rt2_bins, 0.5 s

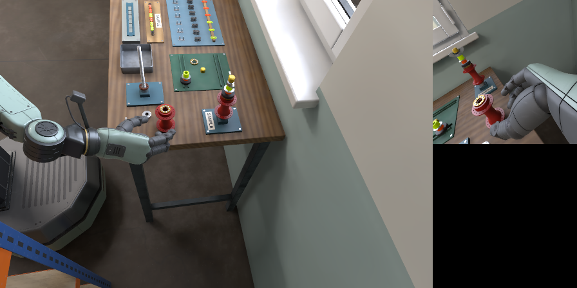R 554 -228 831, 58 64 -50, 72 -69 -5, 51, tips 19 16 150, 28 100 153, 7 71 139, -13 49 80. Base. Camera 529 -666 1467, 23 48 -85, 96 -24 13

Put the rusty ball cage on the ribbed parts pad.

0 128 128 128 128 128 128 74 128 116 126 124 139 126 129 122 102 128 128 128 128 128 128
